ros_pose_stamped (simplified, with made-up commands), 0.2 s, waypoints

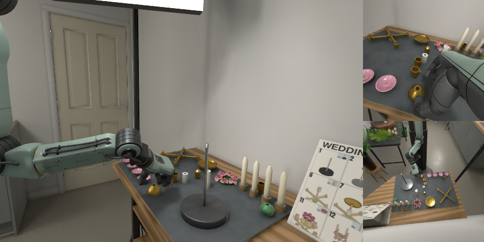R 507 -27 917, 4 43 -90, 100 -10 0, 36, tips 20 18 136, 21 94 137, 8 52 90, -13 49 80. Base. Camera 211 -643 1277, 55 82 -18, 83 -55 3
pose: {position: {x: 0.5073, y: -0.0266, z: 0.9166}, orientation: {x: -0.723, y: -0.656, z: -0.162, w: 0.148}}
gripper: {position: 0.0362}
thumb: {thumb_x: 0.0203, thumb_y: 0.0181, thumb_z: 0.1365}
index: {index_x: 0.0206, index_y: 0.0944, index_z: 0.1370}
middle: {middle_x: 0.0078, middle_y: 0.0524, middle_z: 0.0899}
ring: {ring_x: -0.0133, ring_y: 0.0487, ring_z: 0.0798}
base: {forward: 0.0000, left: 0.0000, turn_left: 0.000}

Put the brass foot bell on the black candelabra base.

pose: {position: {x: 0.5068, y: -0.0255, z: 0.9109}, orientation: {x: -0.723, y: -0.657, z: -0.160, w: 0.144}}
gripper: {position: 0.0360}
thumb: {thumb_x: 0.0203, thumb_y: 0.0179, thumb_z: 0.1365}
index: {index_x: 0.0207, index_y: 0.0946, index_z: 0.1371}
middle: {middle_x: 0.0078, middle_y: 0.0524, middle_z: 0.0901}
ring: {ring_x: -0.0133, ring_y: 0.0487, ring_z: 0.0799}
